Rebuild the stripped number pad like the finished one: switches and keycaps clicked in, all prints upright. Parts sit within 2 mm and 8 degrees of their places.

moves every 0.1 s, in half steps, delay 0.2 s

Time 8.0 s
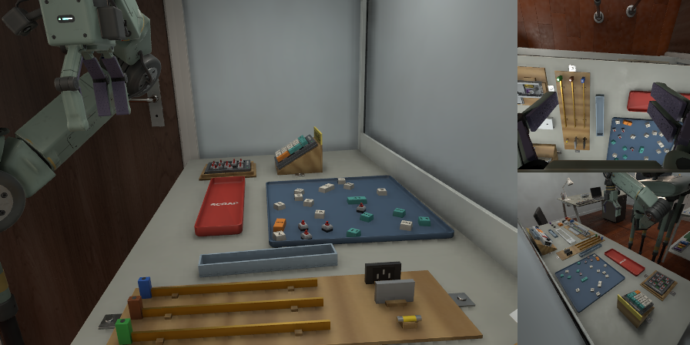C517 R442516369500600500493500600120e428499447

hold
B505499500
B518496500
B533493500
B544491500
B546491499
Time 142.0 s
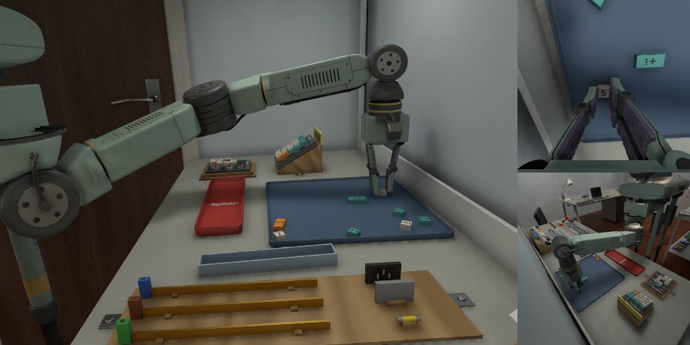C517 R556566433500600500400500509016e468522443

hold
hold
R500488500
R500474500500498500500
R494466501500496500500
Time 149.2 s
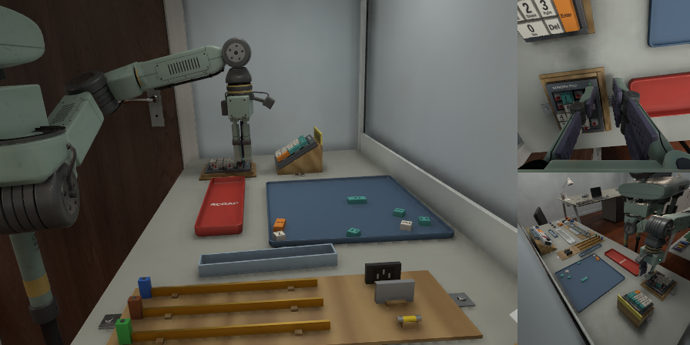C517 R484555477500600501487501401025e394513472

R572500420500518498500
R571500422500518498500
R571500424498516500500
R571500424498516500500
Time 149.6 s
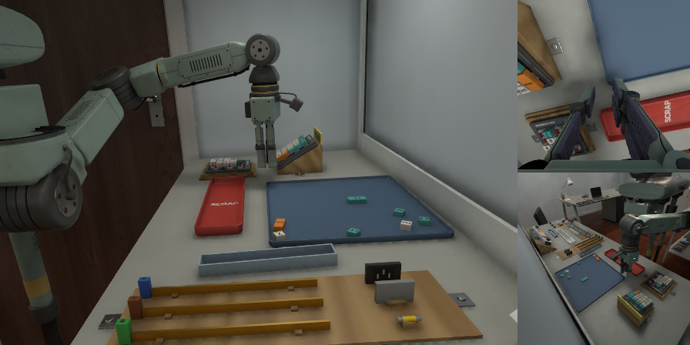C517 R499556459500600500474500403025e409512471

R573500422500518498500
R573500426500516498500
R575500428500516500500
R575502430500516500500
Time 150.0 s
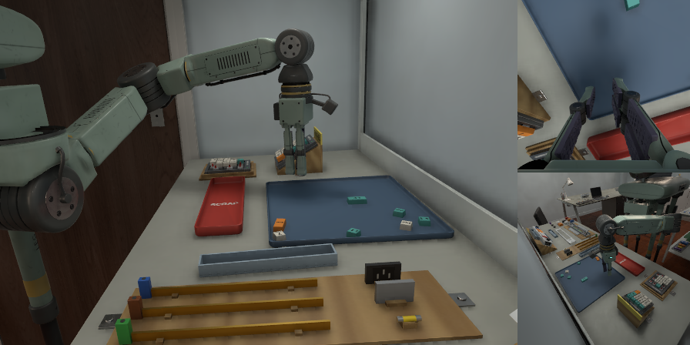C517 R515555441500600500462500408025e427511467

R577500427500516498500
R579502429500518498500
R581504429500518498500
R578510433500516498500
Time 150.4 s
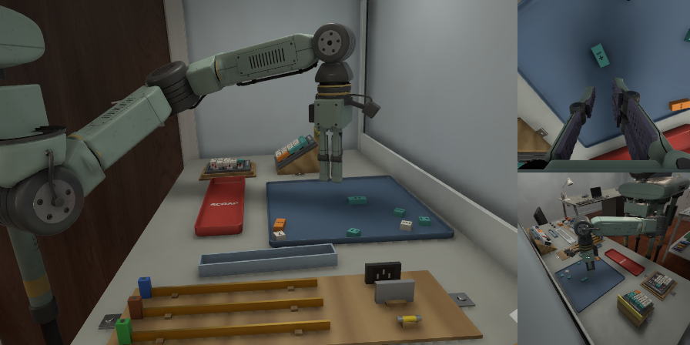C517 R532555425499600500451500413025e446511457

R576514435500516498500
R567518444500512498500
R556520455500510498500
R534516475
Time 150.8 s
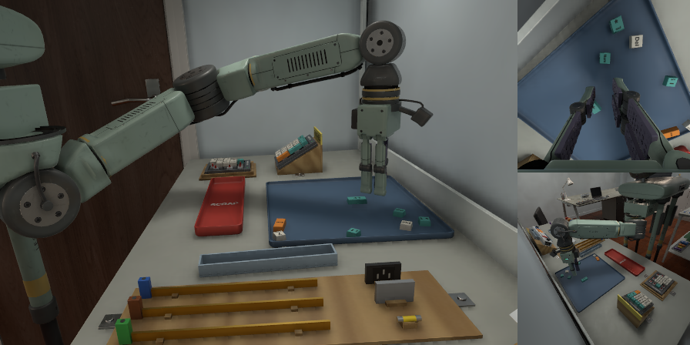C517 R549558410499600500440500420025e464514443

R517512490500502498500
R506506497
hold
hold
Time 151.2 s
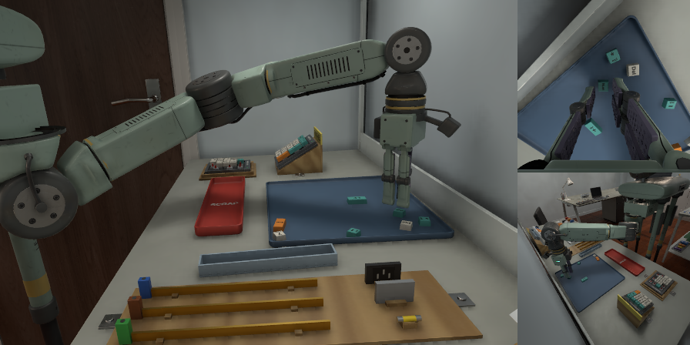C517 R555561405500600500438500422025e472517435

hold
R500508502500496500500
R500516502500492500500
R500520500500492500500
R500520500
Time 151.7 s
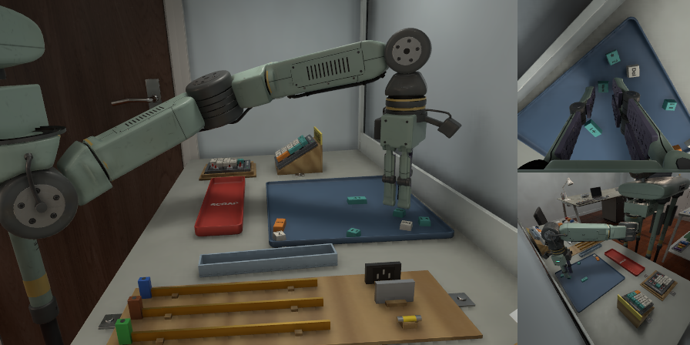C517 R555562405500600500438500421025e472517435

R500514502
hold
R500502500
R500500500500500500475
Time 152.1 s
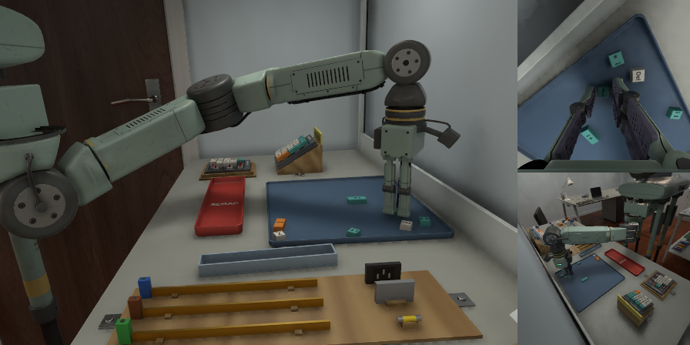C517 R555566405500600500441500419025e472519436

R500500500
hold
hold
hold
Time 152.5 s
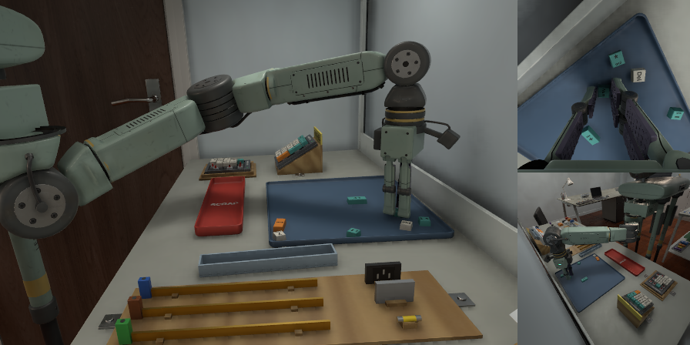C517 R555566405500600500441500419018e472519436

hold
hold
hold
R500488500
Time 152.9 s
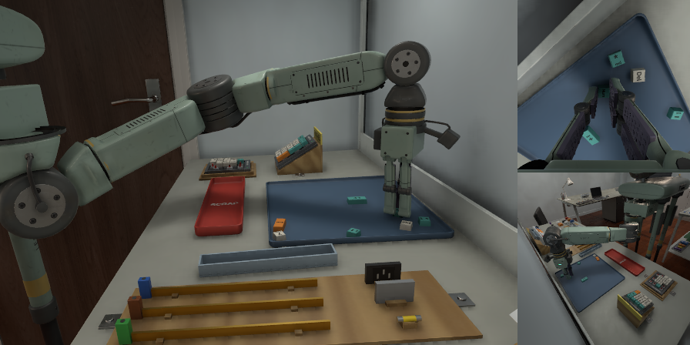C517 R555566405500600500441500419016e472519436

R500474500
R494466503500496500500
R483466512500490500500
R461470531500476500500
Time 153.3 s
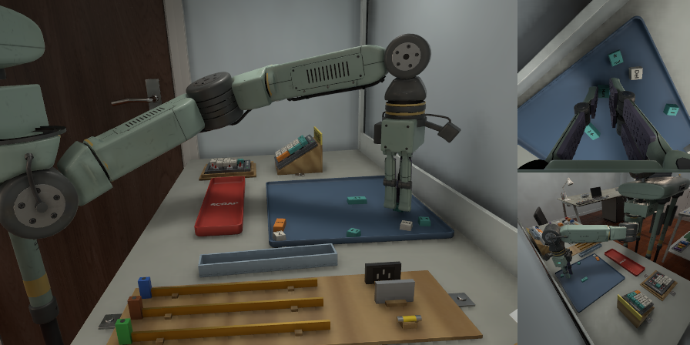C517 R555562405500600500442500419016e472518436

R441474549500462500500
R426482560498452500500
R418488567498446502500
R417496569498446502500
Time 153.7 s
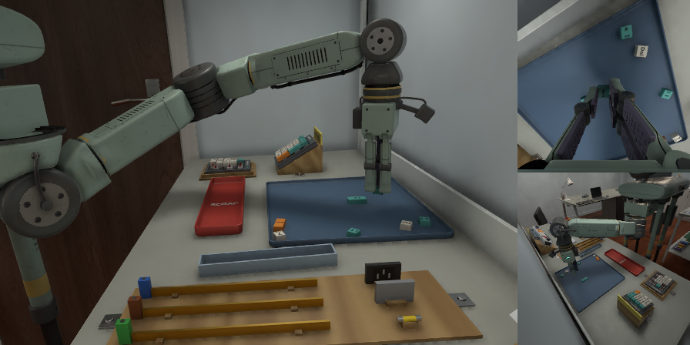C517 R546556413501600500461501408016e464513443

R420500567500446502500e419494557
R419500569500446502500e421508555
R421500571500446502500
R421500575500444502500
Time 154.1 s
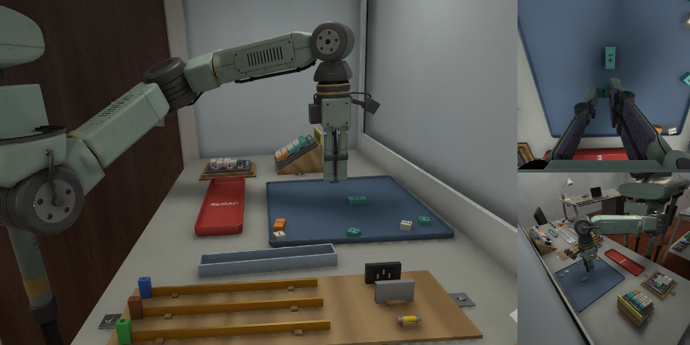C517 R528555428501600500501500400016e445509457

R421500575500444502500
R425500574498446502500e417510531
R427502578500446502500e421524531
R428502580500446502500e422514521
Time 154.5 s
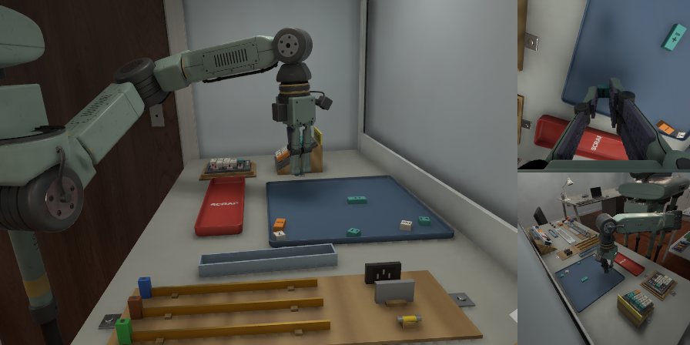C517 R510555444501600500542500409016e426508466

R430500580500446502500
R432498580500446500500
R436500585500446500500e437524512
R442502589500446502500e449530511
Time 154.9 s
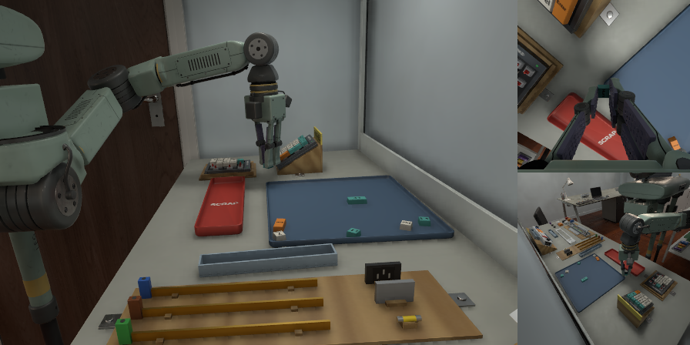C517 R495555462500600500575499434016e408511471

R445504591500446502500e455514504
R453502592502448500500
R463506595502450500500
R476510586502458500500
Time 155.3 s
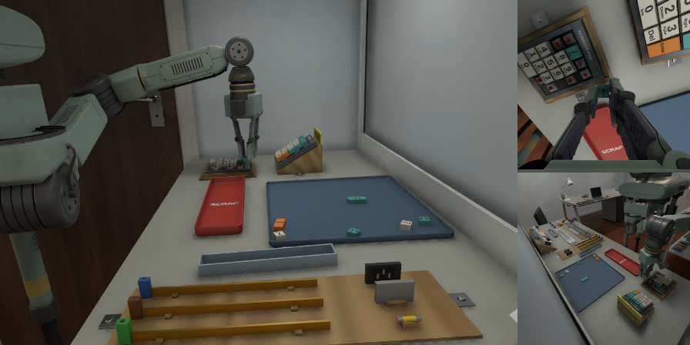C517 R482555482500600499595499470016e396515472

R488508569502468500500
R496506542502482500500
R500504522502492500500
hold
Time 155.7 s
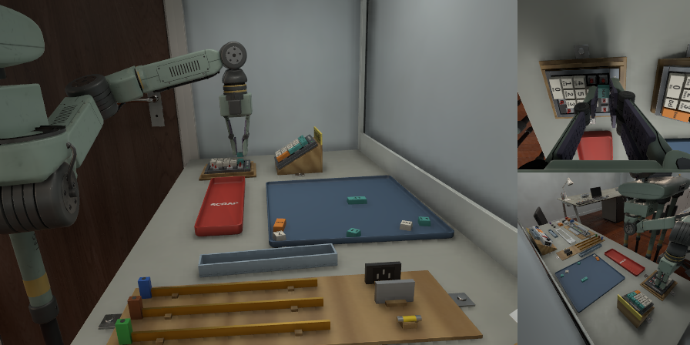C517 R478557499500600500600500498016e393515472

hold
R502500498500500500500
hold
R500502500
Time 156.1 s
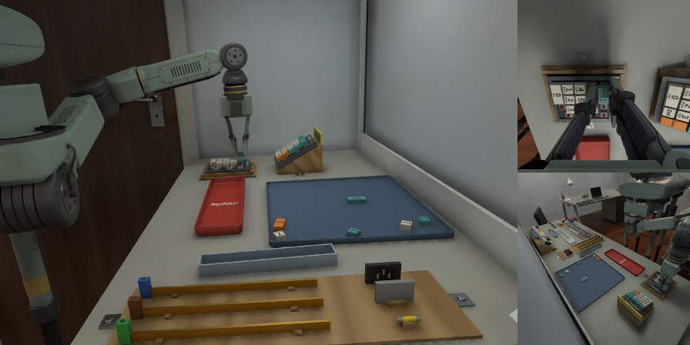C517 R478557501500600500600500501016e394515473

R500504500
R500508498
R500512498
R500514500
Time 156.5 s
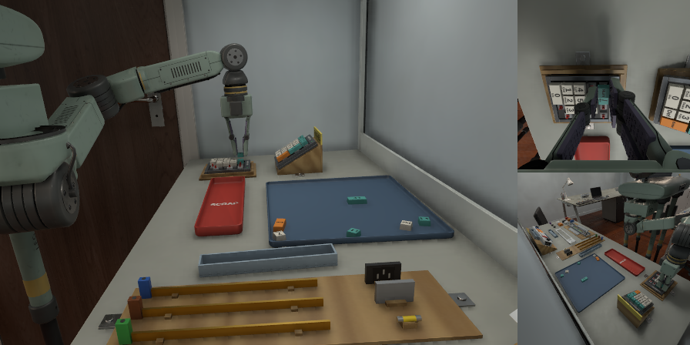C517 R478558501500600500600500501016e394516473

R500510500
R500504500500500500510
R500500500500500500506
R500500500
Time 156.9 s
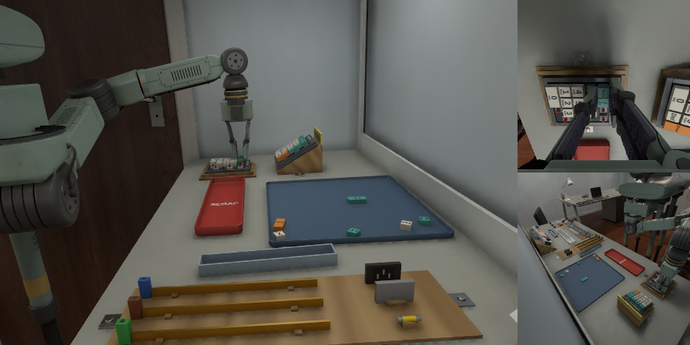C517 R478560500500600500600500501016e393517473

hold
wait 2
R500496500
R500492500
hold
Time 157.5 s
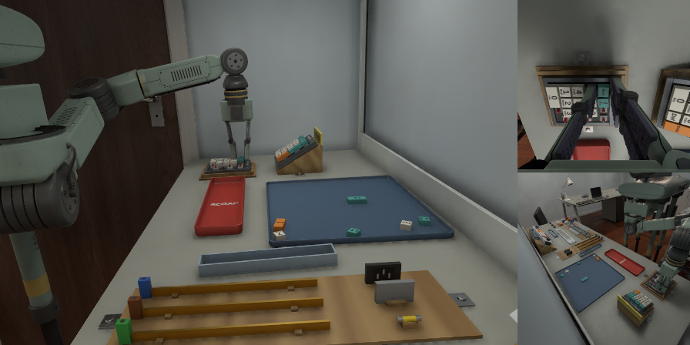C517 R478560500500600500600500501022e393517473

R500498500
R500500500500500500487
hold
hold
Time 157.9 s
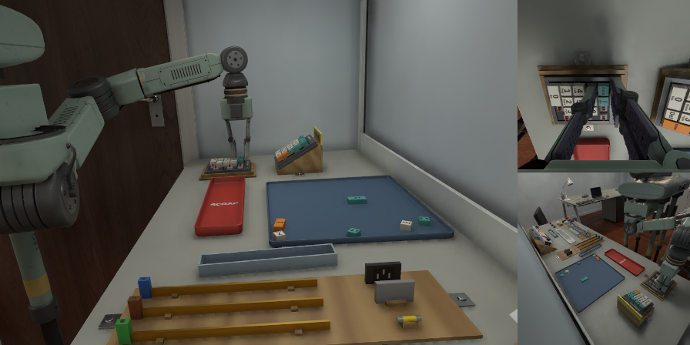C517 R478559501500600500600500501022e394516473

hold
hold
hold
hold
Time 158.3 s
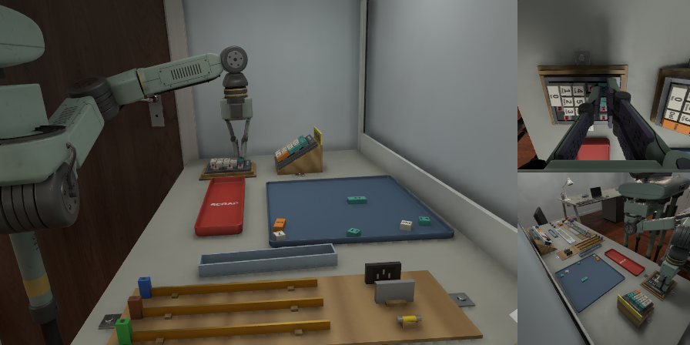C517 R478559500500600500600500501008e394516473

R500510500
R500520500
R500526500
R500532500
R500534500
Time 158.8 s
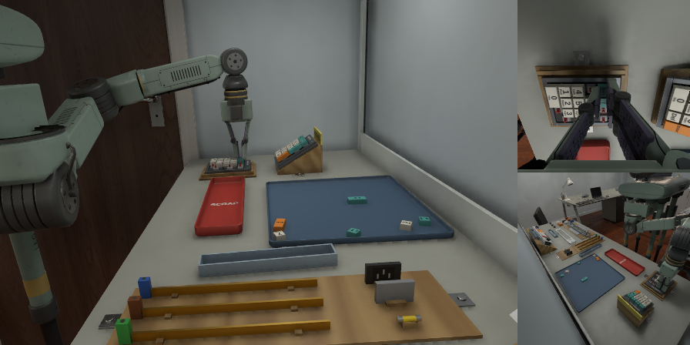C517 R478560500501600501600499501008e393517473

hold
hold
R500512500
R500492500
R501484492500504502500
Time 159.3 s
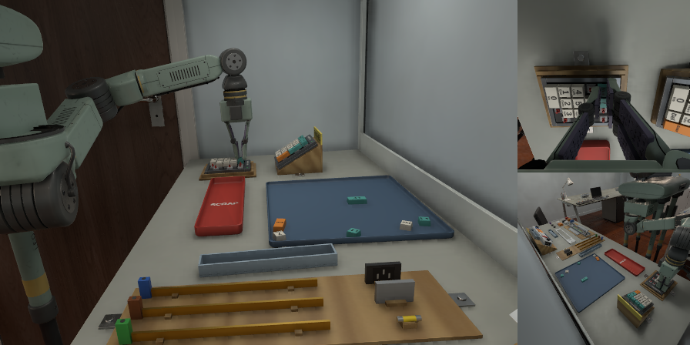C517 R478560500501600501600499501008e393517473

R504478480500508500517
R514484455500520500500
R524488430500534500500
R530492414500542500500
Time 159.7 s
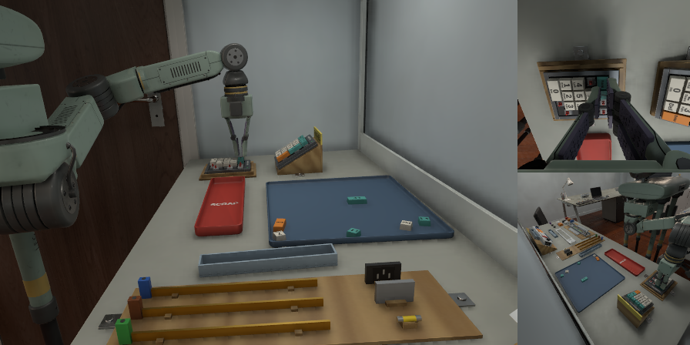C517 R479557497500600500600500496009e394515473

R537494407500546500500
R543498405500548502500
R547500406498548502500
R549500408498548500500
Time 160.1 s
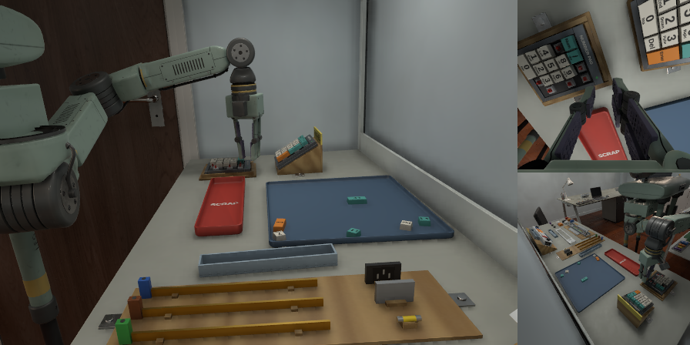C517 R486556478500600501593500464025e396514472

R551500408498548500500
R554500411500548500500
R558500413500548500500
R560500417498546500500e575510491
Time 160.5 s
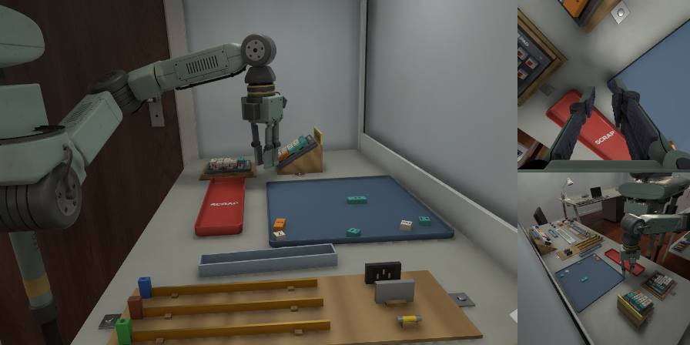C517 R497556458500600500574500433025e408514472

R562500417498546500500e580510485
R562502419500546498500e580508479
R566500418500548498500
R567500422500548500500
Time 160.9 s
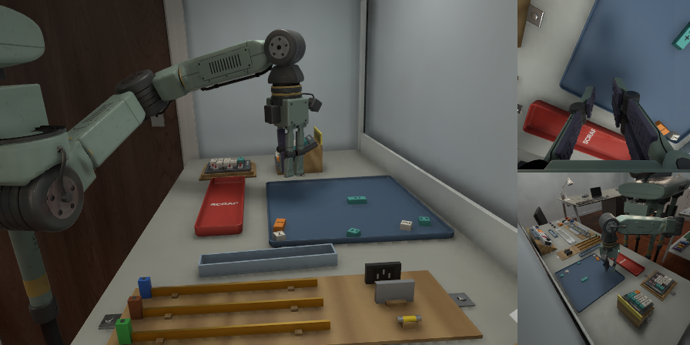C517 R510555439499600500546500411025e425515469

R567500424498546500500
R569500422498548498500
R569500426500546498500
R571502426500548498500
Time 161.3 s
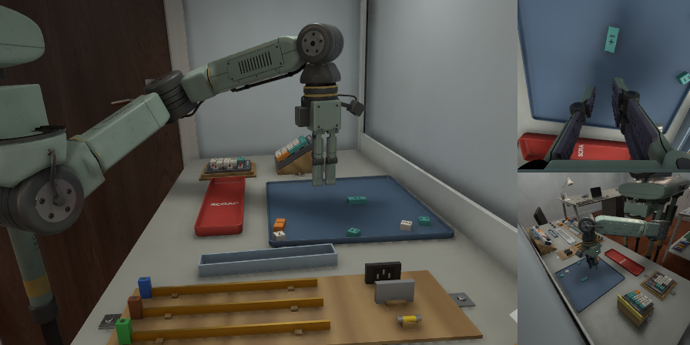C517 R524555421499600500511500401025e444516461

R573504426500548498500
R573510430500544498500
R573514430500544498500
R564518442500536498500
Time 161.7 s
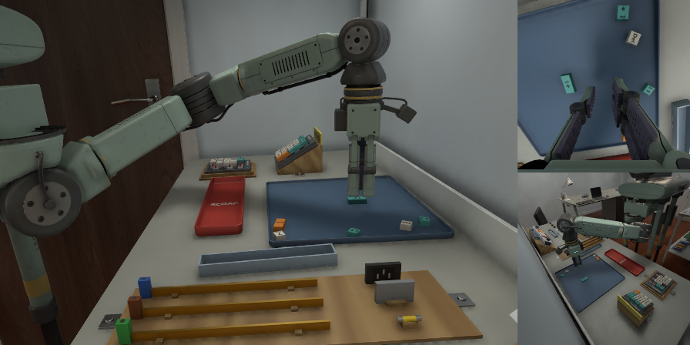C517 R540556405499600500474500403025e461517449

R553520453500528498500
R533516473500516498500
R515512487500508498500
R506506499
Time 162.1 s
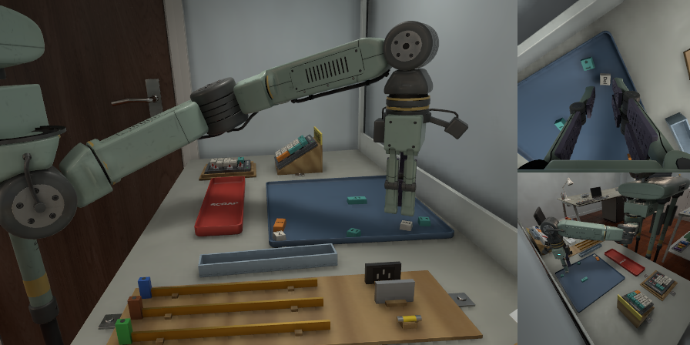C517 R552560392499600500451500413025e474520434

R502502500
hold
hold
R500506502
R498514500
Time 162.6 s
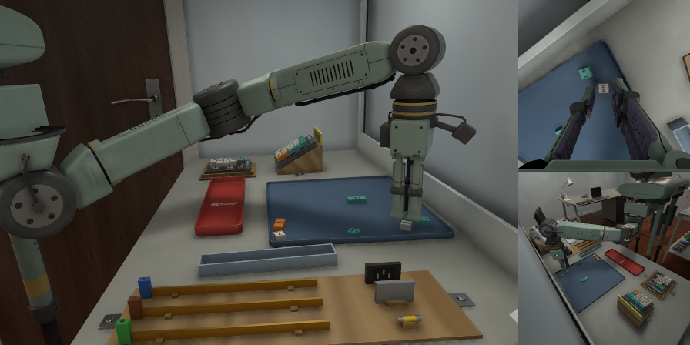C517 R554561392500600500449500414025e475521432

R498520500
R500520500
R502514502
R500506500
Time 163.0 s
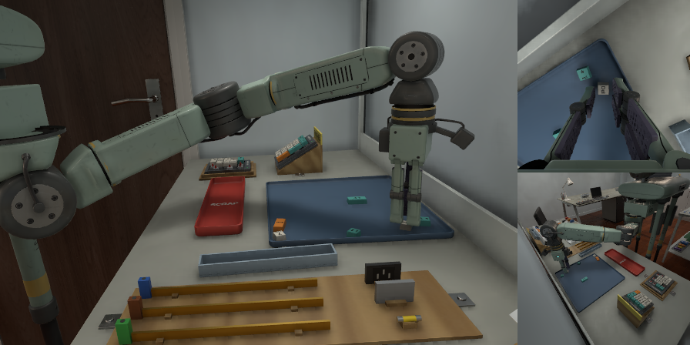C517 R553564392500600500449500414025e475522433

R500502500
hold
R500500500500500500475
hold
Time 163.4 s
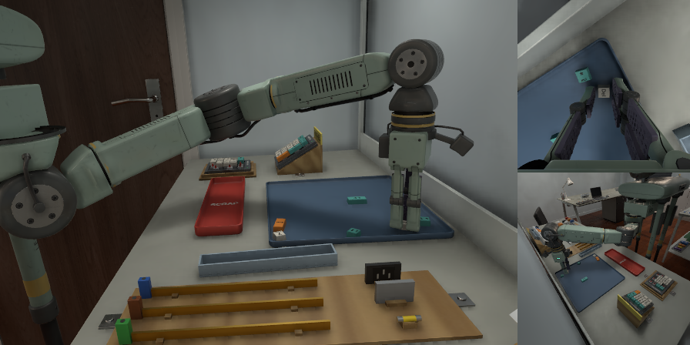C517 R554566392500600500449500414025e475523433

hold
hold
hold
hold
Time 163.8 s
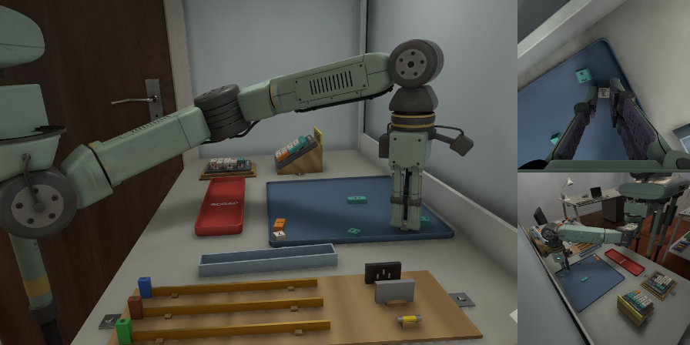C517 R553566392500600500449500414016e475523433

hold
hold
R500488500
R498474500
